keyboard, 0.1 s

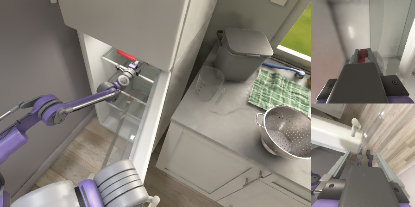R -17 578 73, 0 100 0, 1 0 -100, 80. L 16 845 934, 45 0 89, 0 100 -1, 26. Camera 1685, 9 81 58, 99 -11 0

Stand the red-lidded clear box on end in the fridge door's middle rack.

L> a12 w7 x4
